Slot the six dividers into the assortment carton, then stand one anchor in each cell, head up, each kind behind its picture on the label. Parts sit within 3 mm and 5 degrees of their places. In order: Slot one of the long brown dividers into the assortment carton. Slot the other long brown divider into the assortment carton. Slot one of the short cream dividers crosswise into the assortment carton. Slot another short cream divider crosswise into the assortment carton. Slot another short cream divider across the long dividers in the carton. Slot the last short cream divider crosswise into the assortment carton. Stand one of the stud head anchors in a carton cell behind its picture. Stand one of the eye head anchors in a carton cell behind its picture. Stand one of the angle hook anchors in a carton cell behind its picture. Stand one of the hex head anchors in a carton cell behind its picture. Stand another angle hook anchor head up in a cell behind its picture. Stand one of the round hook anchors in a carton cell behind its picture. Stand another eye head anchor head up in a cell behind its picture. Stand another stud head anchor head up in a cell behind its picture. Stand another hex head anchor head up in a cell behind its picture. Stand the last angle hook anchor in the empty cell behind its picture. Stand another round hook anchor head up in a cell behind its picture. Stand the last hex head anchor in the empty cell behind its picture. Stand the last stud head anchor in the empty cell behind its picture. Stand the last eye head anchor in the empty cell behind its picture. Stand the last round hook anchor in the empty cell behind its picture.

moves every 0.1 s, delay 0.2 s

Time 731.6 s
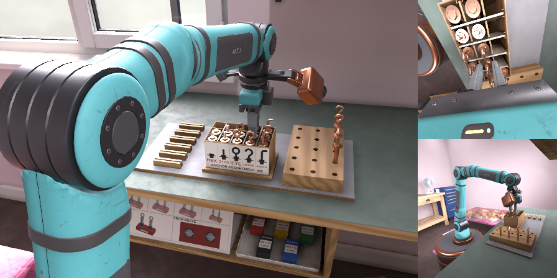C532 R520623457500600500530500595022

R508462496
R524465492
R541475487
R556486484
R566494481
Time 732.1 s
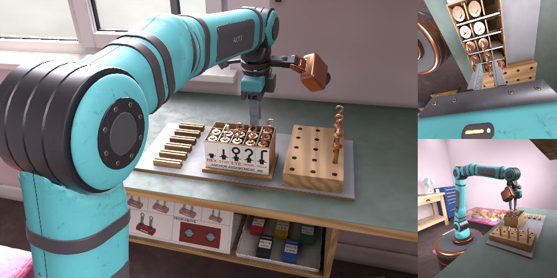C532 R523612456500600501530500595022

R570497479
R572499478
R571499479
R568499480
R559503482
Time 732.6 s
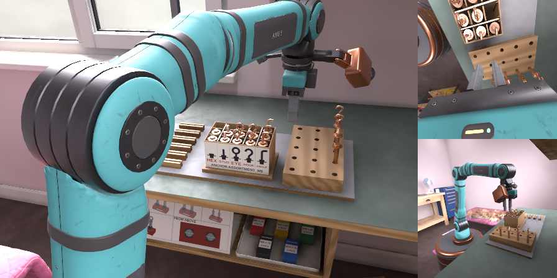C532 R548610448499600501530500595022

R547508485
R530511490
R516512494
R507508497
R502504498
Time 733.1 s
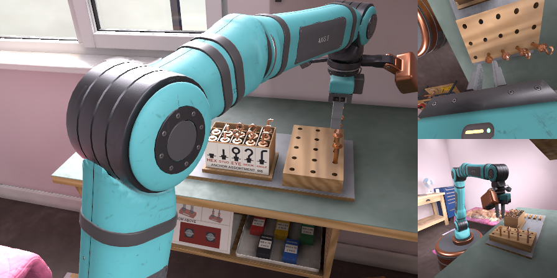C532 R568613442499600501530500595022

hold
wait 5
R498498500
hold
hold
hold
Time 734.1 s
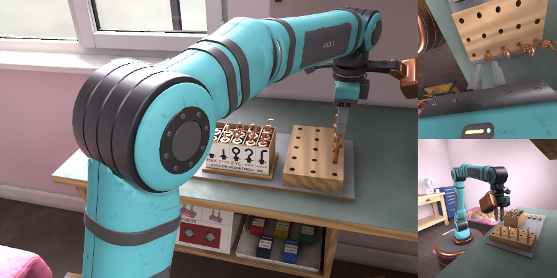C532 R569615441500600500530500595022

R499499499
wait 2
R499505500
R499513501
R500523501500499500500
R500528501
R500525500
